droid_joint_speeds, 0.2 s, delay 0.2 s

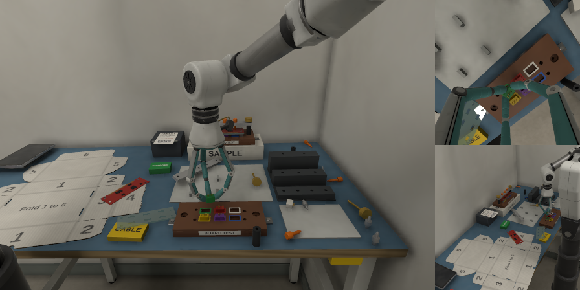R joints 64 82 -99 118 -110 63 20, 296 -348 61, -3 0 -100, -93 -38 2, 14, tips 0 -8 196, 15 4 198, -15 4 198. Torso joints 526. Base. Camera -220 -435 435, 91 11 -41, 10 -99 -4

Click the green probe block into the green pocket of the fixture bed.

[-0.09, -0.05, 0.00, -0.04, -0.04, -0.06, 0.44, 1.00, 0.000, 0.000, 0.000, 0.000, 0.000, 0.000, 0.000, 0.000, 0.000, 0.000, 0.000, 0.000, 0.00]
